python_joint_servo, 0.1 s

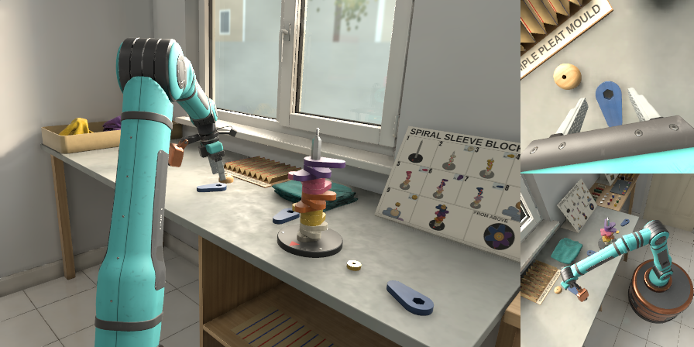R joints -44 18 93 -14 63 -112, 656 504 58, 23 -8 -97, -32 -95 0, 73. Base. Camera -186 -596 467, 66 70 -28, 73 -68 3
arm.servo_j([-0.765, 0.307, 1.631, -0.248, 1.101, -1.949])
arm.gripper.move(0.073)
base.move(0.000, 0.000, 0.000)

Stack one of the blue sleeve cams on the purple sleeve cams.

arm.servo_j([-0.764, 0.319, 1.658, -0.253, 1.064, -1.939])
